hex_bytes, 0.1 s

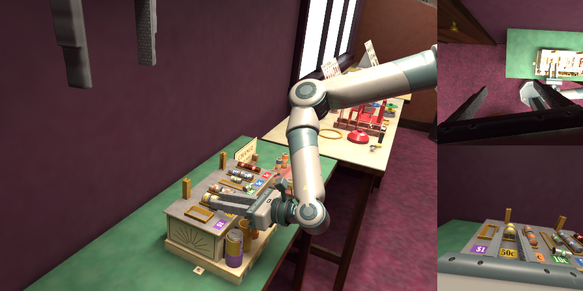R 22 521 750, -84 21 50, 52 0 86, 34. L -124 89 415, 0 100 0, 34 0 94, 128. Base. Camera 673, 2 43 90, 100 -4 0

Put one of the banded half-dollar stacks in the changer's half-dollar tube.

807801801800800800D5B800800800800800800000800800800
